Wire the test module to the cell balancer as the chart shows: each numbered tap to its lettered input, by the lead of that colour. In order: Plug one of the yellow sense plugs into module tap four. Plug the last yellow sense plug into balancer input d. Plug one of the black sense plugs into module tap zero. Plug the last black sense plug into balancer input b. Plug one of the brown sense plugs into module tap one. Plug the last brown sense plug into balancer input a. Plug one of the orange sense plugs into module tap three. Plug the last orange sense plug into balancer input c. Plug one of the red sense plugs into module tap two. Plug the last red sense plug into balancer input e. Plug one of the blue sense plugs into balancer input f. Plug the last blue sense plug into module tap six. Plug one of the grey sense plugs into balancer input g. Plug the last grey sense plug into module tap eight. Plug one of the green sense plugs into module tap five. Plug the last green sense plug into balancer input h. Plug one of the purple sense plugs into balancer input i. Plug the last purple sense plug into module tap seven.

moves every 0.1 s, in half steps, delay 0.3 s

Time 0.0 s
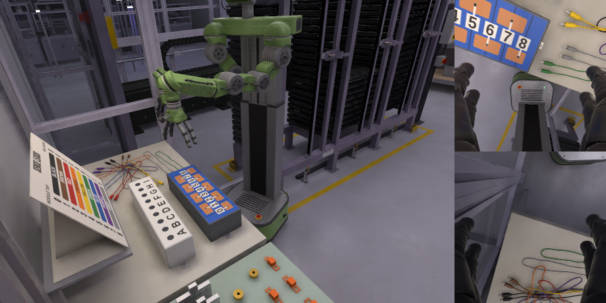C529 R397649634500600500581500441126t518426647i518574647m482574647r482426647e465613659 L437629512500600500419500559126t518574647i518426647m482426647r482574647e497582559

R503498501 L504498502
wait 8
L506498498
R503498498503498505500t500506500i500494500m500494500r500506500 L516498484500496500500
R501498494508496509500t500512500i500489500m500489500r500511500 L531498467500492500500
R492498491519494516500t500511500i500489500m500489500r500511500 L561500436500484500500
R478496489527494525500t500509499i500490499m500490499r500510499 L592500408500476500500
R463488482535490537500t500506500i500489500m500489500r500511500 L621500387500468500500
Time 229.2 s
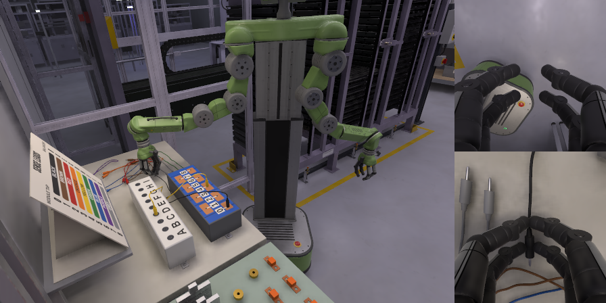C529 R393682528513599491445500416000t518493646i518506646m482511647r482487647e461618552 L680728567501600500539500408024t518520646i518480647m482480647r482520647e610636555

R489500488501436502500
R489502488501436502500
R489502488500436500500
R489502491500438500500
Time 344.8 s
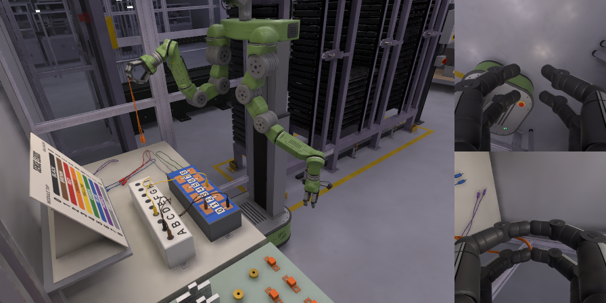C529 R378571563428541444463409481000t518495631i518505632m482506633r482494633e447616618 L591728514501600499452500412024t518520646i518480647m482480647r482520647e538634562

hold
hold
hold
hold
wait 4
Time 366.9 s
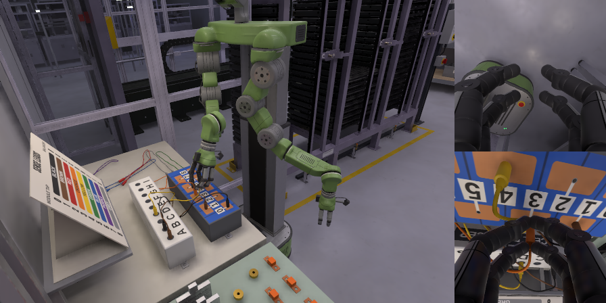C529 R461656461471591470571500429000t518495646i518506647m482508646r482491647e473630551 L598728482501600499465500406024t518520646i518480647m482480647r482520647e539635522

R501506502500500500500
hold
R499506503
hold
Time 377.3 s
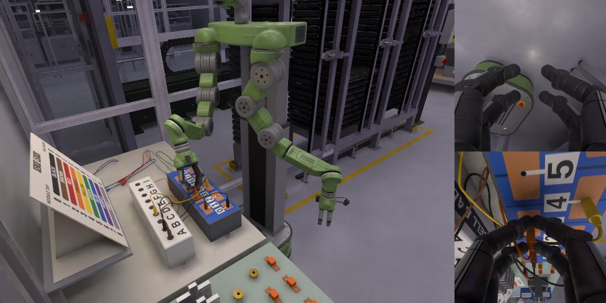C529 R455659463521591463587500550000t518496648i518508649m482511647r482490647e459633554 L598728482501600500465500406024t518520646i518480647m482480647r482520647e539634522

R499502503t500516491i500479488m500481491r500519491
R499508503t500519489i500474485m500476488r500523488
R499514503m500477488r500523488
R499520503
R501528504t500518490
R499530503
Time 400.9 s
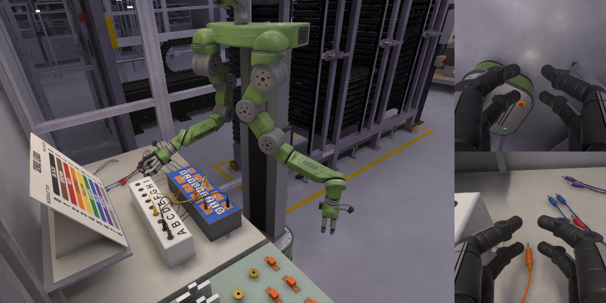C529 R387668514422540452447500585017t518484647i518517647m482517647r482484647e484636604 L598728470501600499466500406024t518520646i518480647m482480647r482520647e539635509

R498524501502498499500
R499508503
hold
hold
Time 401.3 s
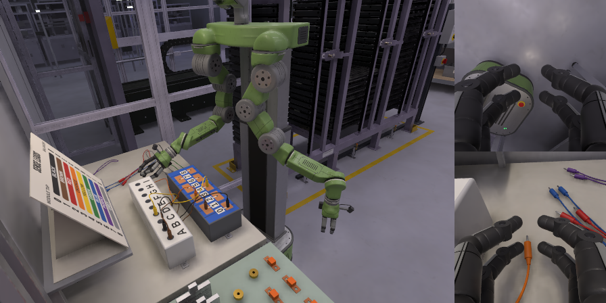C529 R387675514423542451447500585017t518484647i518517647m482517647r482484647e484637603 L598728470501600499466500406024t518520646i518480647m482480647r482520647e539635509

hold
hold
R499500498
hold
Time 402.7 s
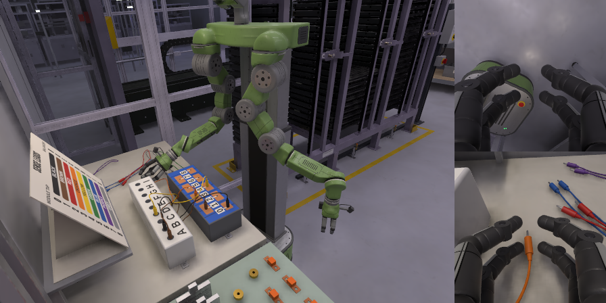C529 R388678514422542454449500586017t518484647i518517647m482517647r482484647e483638603 L598728470501600499466500406024t518520646i518480647m482480647r482520647e539635509

R501514502
hold
hold
Rt500503500i500497500m500497500r500503500
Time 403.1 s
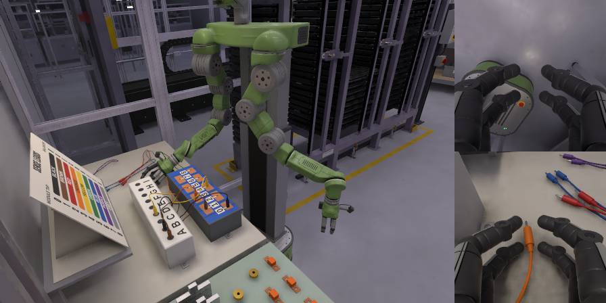C529 R388684514420542457453500588017t518484647i518517647m482517647r482484647e481640603 L598728470501600499466500406024t518520646i518480647m482480647r482520647e539635509

Rt500505500i500495500m500495500r500505500
Rt500505500i500495500
Rt500505500i500494500m500495500r500506500
Rt500505500i500494500m500495500r500506500
Rt500505500i500494500m500495500r500506500
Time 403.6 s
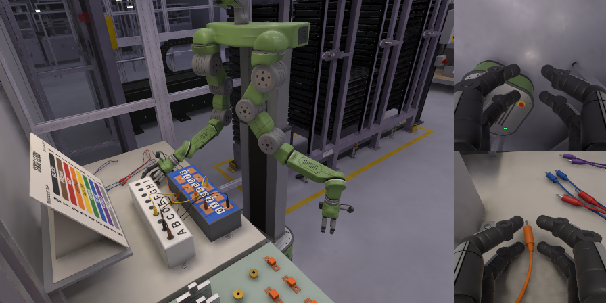C529 R388684514420542457453500588010t518487647i518514647m482514647r482486647e481640603 L598728470501600499466500406024t518520646i518480647m482480647r482520647e539635509

Rt500505500i500494500m500494500r500507499
R498504501502500499500t500502499i500497498m500496498r500505498
Rt500504497i500492496m500491496r500510495
Rt500502498i500495497m500494497r500507497
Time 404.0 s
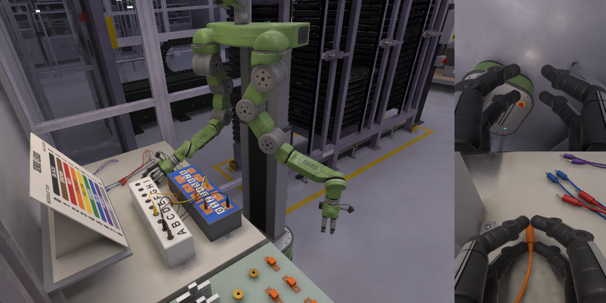C529 R388684513420542457453500588000t518493647i518508647m482511647r482490648e481640603 L598728470501600499466500406024t518520646i518480647m482480647r482520647e539635509

R499504503t500503499i500495498m500493498r500508497
Rt500507497i500490496m500489495r500512495
Rt500510495i500485493m500484492r500517492
Rt500510495r500518492
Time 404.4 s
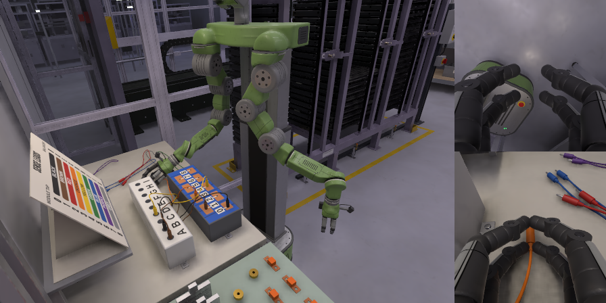C529 R388684513420542457453500588000t518494646i518506646m482509647r482491647e480640602 L598728470501600499466500406024t518520646i518480647m482480647r482520647e539635509

Rm500484493
Rr500517492
hold
hold
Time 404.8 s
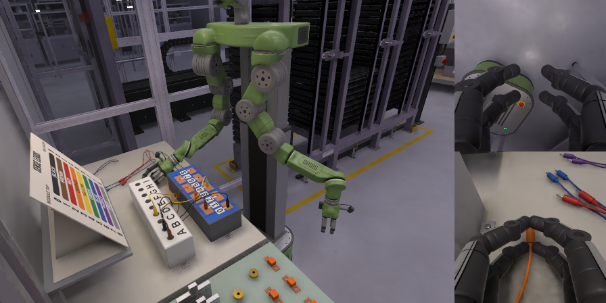C529 R388684513420542457453500588000t518494646i518505646m482509646r482491647e480640602 L598728470501600499466500406024t518520646i518480647m482480647r482520647e539635509

R498490501502502499500
R496474501501508497500
R488446501501516494500
R483424500503520493500
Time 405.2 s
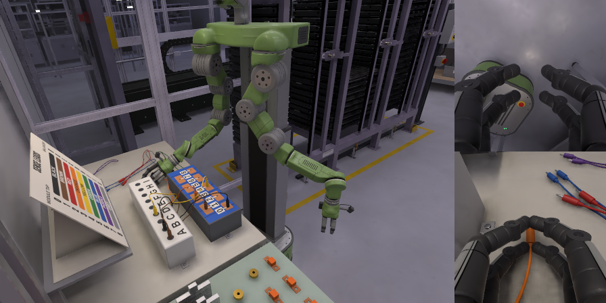C529 R388684513420542457453500588000t518494646i518505646m482509647r482491647e480640602 L598728470501600499466500406024t518520646i518480647m482480647r482520647e539635509

R480408489507510485500
R485404474510494479500
R489408456513476474500
R496420445515462473500
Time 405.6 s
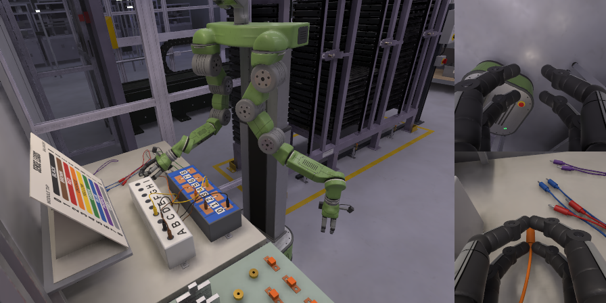C529 R386672514418546466462501593000t518494646i518505646m482509647r482491647e477638599 L598728470501600499466500406024t518520646i518480647m482480647r482520647e539635509

R500428437516454474500
R502436433517448476500
R504444432518446480500
R507448432519444482500
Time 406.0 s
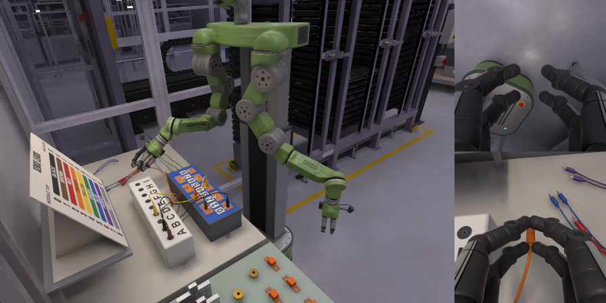C529 R385655504435563458446500584000t518494646i518505646m482509647r482491647e470634587 L598728470501600499466500406024t518520646i518480647m482480647r482520647e539635509

R509454433520442484500
R509456433521440485500
R513462435522440490500
R515464437522442492500
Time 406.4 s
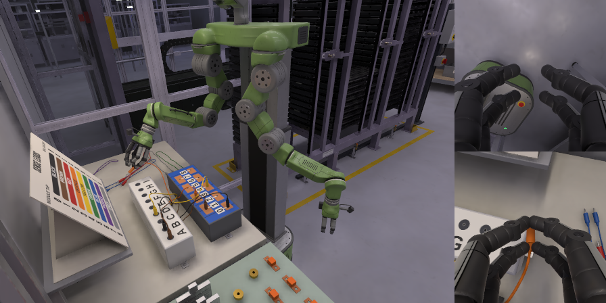C529 R387644489463577448418499557000t518494646i518505646m482509647r482491647e456626571 L598728470501600499466500406024t518520646i518480647m482480647r482520647e539635509

R517468437523440494500
R518470439521440495500
R521474439520440498500
R522476444518440502500
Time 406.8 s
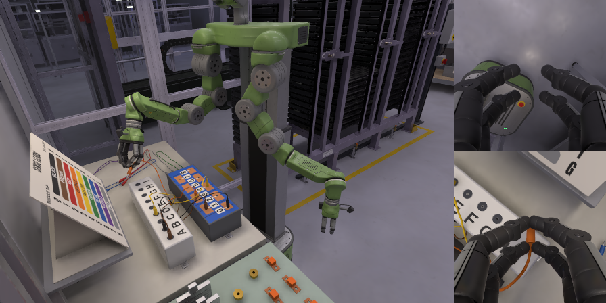C529 R390637477488586450403499523000t518494646i518505646m482509647r482491647e445617559 L598728470501600499466500406024t518520646i518480647m482480647r482520647e539635509

R525480444519438506500
R524482447517438507500
R525486449516438509500
R525488451514438510500e489452428 Le500498500
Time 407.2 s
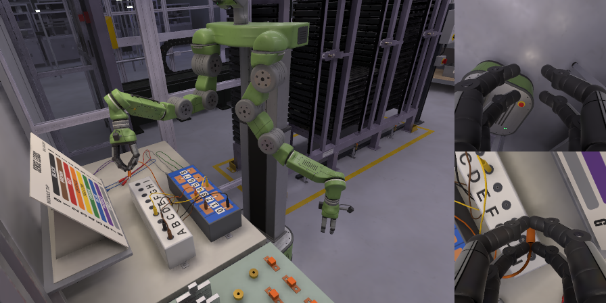C529 R394632464508593463402500479000t518494646i518505646m482509647r482491647e435602543 L598728470501600499466500406024t518520646i518480647m482480647r482520647e539635509

R526494453514438513500
R525496456510436515500
R526498460509436516500
R525502463507436517500
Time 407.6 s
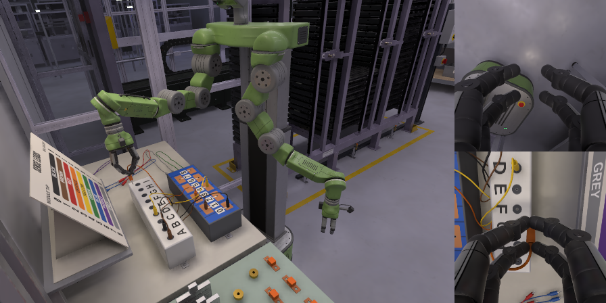C529 R400630453516597481422501438000t518494646i518505646m482508647r482491647e431589527 L598728470501600500466500406024t518520646i518480647m482480647r482520647e539634509

R524504464505436518500
R525504466503434518500
R523506470501434519500
R522508472498434518500
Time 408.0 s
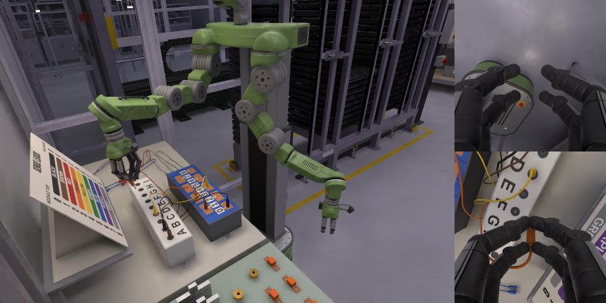C529 R405631443510600497464501407000t518494646i518505646m482508647r482491647e434580513 L598728470501600500466500406024t518520646i518480647m482480647r482520647e539634509

R522508475497436517500
R521508478495434518500
R521508481493434517500
R517510483493434517500
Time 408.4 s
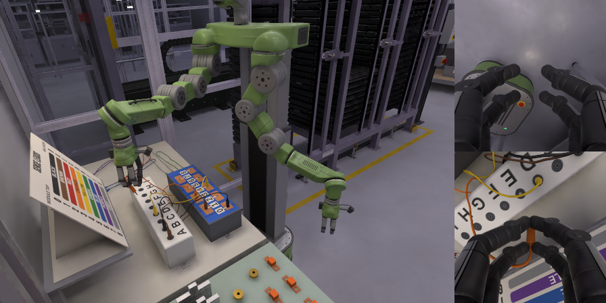C529 R409632437499600500504500400000t518494646i518505646m482508647r482491647e438580509 L598728470501600500466500406024t518520646i518480647m482480647r482520647e539634509

R517510486491434516500
R515512490487434514500
R514512493486434512500
R511514495486434512500
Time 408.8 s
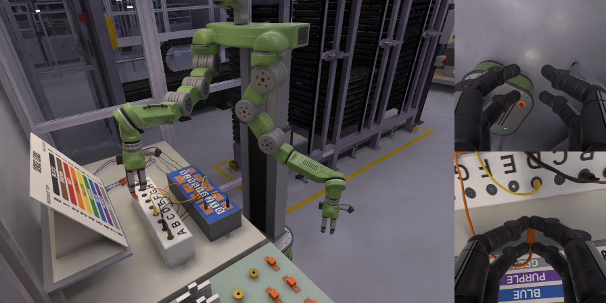C529 R413634432488599493550500413000t518494646i518505646m482508647r482491647e444588509 L598728470501600500466500406024t518520646i518480647m482480647r482520647e539634509

R509512499484434509500
R509516503485432506500
R512516504483432504500
R514518500483434504500
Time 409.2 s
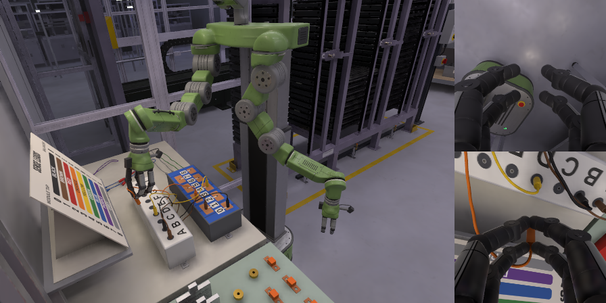C529 R416637429486596478584500446000t518494646i518505646m482508647r482491647e446600513 L598728470501600500466500406024t518520646i518480647m482480647r482520647e539634509

R522522497487440502500
R528526495490448500500
R525522495494464499500
R518518497497478499500
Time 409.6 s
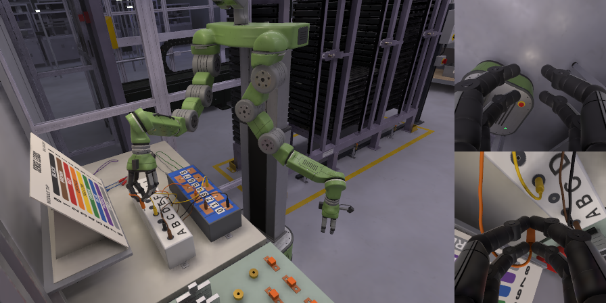C529 R419641428499592461600500497000t518494646i518505646m482508647r482491647e445611521 L598728470501600499466500406024t518520646i518480647m482480647r482520647e539634509

R510508500497490499500
hold
R501498504
hold
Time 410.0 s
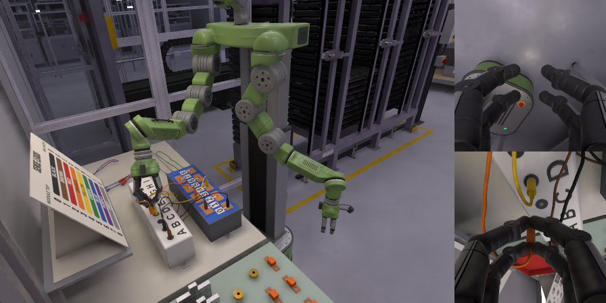C529 R424646427508591459598500519000t518494646i518505646m482508647r482491647e445612521 L598728470501600500466500406024t518520646i518480647m482480647r482520647e539634509

hold
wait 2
R501496504
hold
R501498504
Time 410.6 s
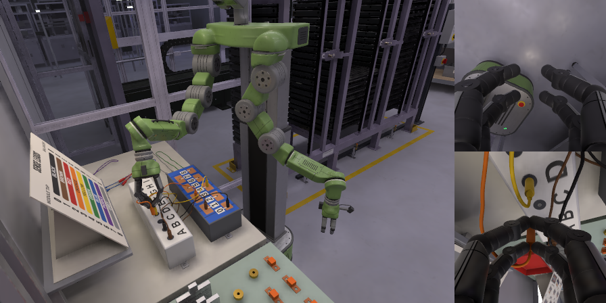C529 R424646427509591459598500521000t518494646i518505646m482508647r482491647e445613522 L598728470501600500466500406024t518520646i518480647m482480647r482520647e539634509

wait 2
R499508506500498500500
R500518507
R504524509
R511522509
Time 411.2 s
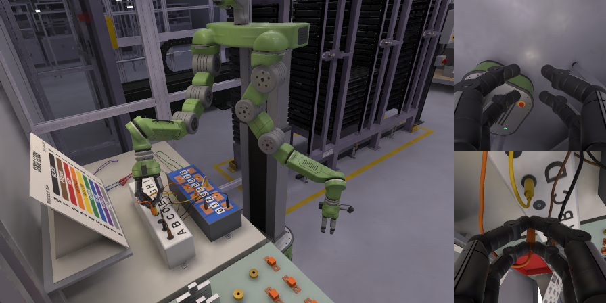C529 R424646427509591459598500521000t518494646i518505646m482508647r482491647e445613522 L598728470501600500466500406024t518520646i518480647m482480647r482520647e539634509

R517518510
R518512512
R511506509
R507506507
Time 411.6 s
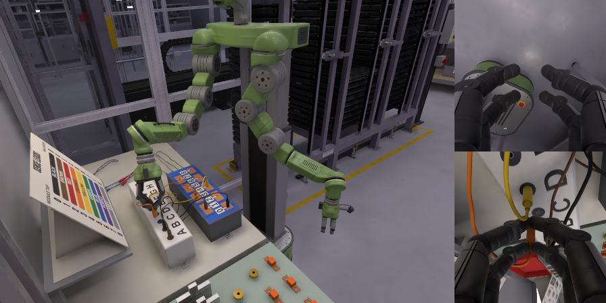C529 R425650428509591459598500521000t518494646i518505646m482508647r482491647e445616523 L598728470501600500466500406024t518520646i518480647m482480647r482520647e539634509

R503510505
R503514505
R501516504
R499518506
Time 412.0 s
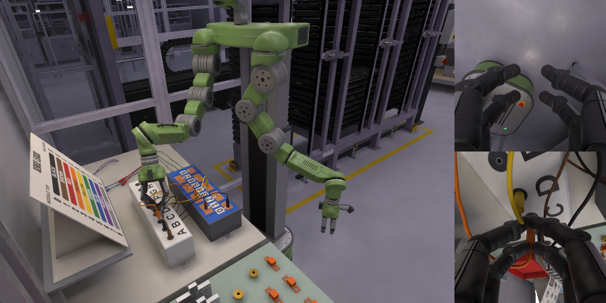C529 R428652429509591459598500521000t518494646i518505646m482508647r482491647e447618525 L598728470501600500466500406024t518520646i518480647m482480647r482520647e539634509

hold
R497514507
hold
hold
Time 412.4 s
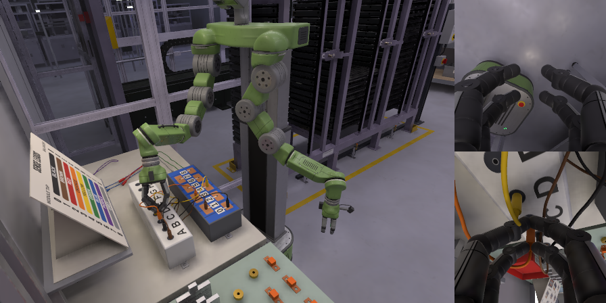C529 R428654429509590458598500522000t518495645i518506646m482508647r482491647e447618525 L598728470500600499466500406024t518520646i518480647m482480647r482520647e539634509

hold
R500500507
R500488507
R499474506
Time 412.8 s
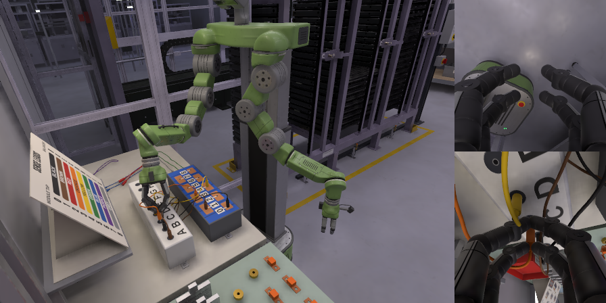C529 R428654429509591458598501522000t518495645i518506646m482509647r482491647e447618525 L598728470501600499466500406024t518520646i518480647m482480647r482520647e539634509

R498464504
R501462504
R501468504
R501480502
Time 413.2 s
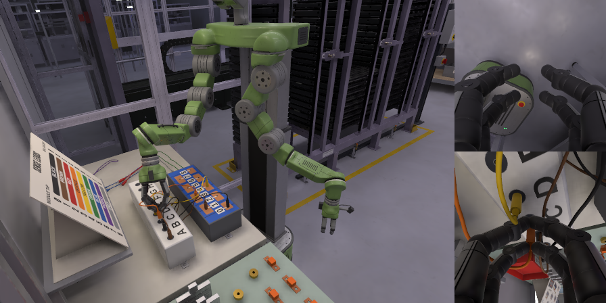C529 R428652429509591459598500522000t518494646i518505646m482509647r482491647e447618525 L598728470501600500466500406024t518520646i518480647m482480647r482520647e539634509

hold
R499498503
hold
R499498503500502500500
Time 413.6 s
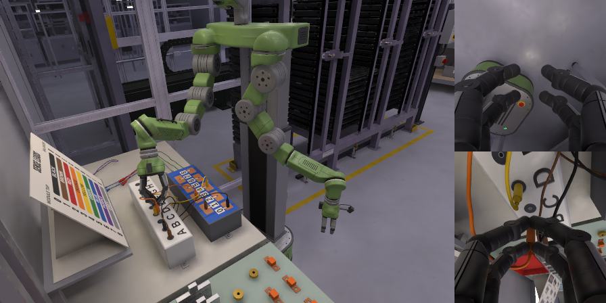C529 R428646430509591459598500521000t518494646i518505646m482509647r482491647e447616524 L598728470501600499466500406024t518520646i518480647m482480647r482520647e539634509

R502498503500510500500
R505498504500522500500
R509498503500536500500
R511498502500546500500
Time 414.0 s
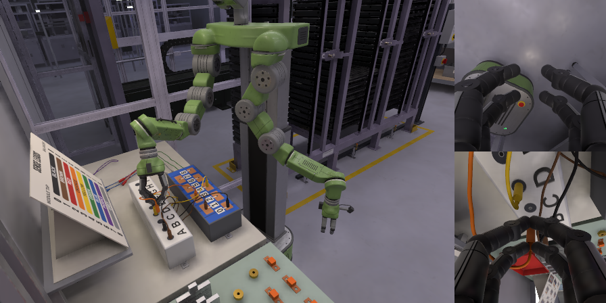C529 R428646429509591459598500520000t518494646i518505646m482509647r482491647e447616524 L598728470501600500466500406024t518520646i518480647m482480647r482520647e539634509

R511498502500550500500
R511498502500552500500
R513498501498552501500
R512498499498550501500
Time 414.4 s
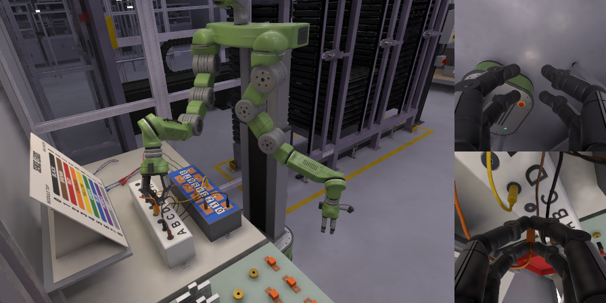C529 R429646429498591458600500493000t518494646i518505646m482509647r482491647e452618524 L598728470501600500466500406024t518520646i518480647m482480647r482520647e539634509

R509500499500542500500
R506498498500530500500
R503498501500516500500
hold
